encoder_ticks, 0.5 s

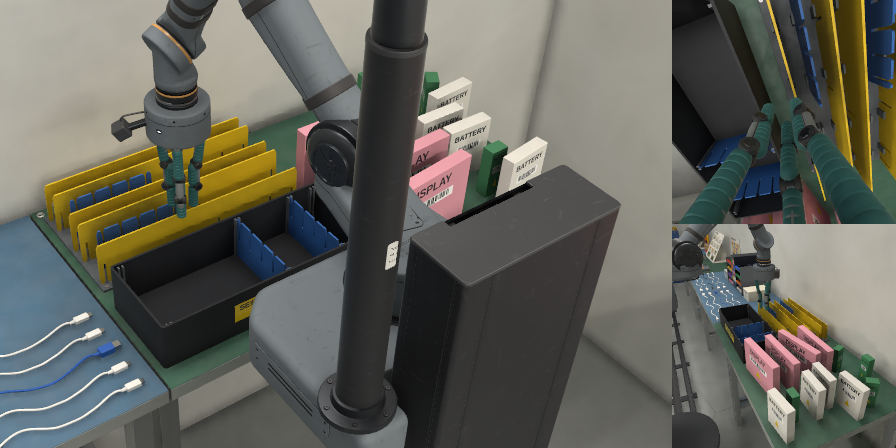R joints 13 -26 38 115 -8 33 69, 543 43 119, -1 0 -100, 90 43 -1, 23. Torso joints 827. Base. Camera -621 689 1187, 59 -49 -64, -60 -80 6
2196,1750,2475,3355,1959,2418,2833,23,827,0,0,2048

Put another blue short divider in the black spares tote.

2109,1822,2555,3207,1932,2494,3119,23,827,0,0,2048
